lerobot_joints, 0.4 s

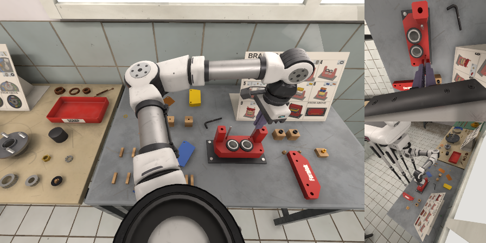R joints -17 94 79 116 82 98 166, 567 -284 161, 0 0 -100, 100 8 0, 5. Torso joints 670. Base. Head -3 52. Camera 245 -4 604, 62 -3 -79, -5 -100 0
{"j1.pos": -17.3, "j2.pos": 93.9, "j3.pos": 79.5, "j4.pos": 116.0, "j5.pos": 81.7, "j6.pos": 97.6, "j7.pos": 166.1, "grip.pos": 4, "t1.pos": 669.6, "forward.pos": 0.0, "left.pos": 0.0, "turn_left.pos": 0.0, "pan.pos": -2.9, "tilt.pos": 51.9}

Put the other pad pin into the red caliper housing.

{"j1.pos": -17.3, "j2.pos": 93.5, "j3.pos": 80.2, "j4.pos": 116.0, "j5.pos": 82.4, "j6.pos": 97.1, "j7.pos": 166.1, "grip.pos": 0, "t1.pos": 669.6, "forward.pos": 0.0, "left.pos": 0.0, "turn_left.pos": 0.0, "pan.pos": -2.9, "tilt.pos": 51.9}
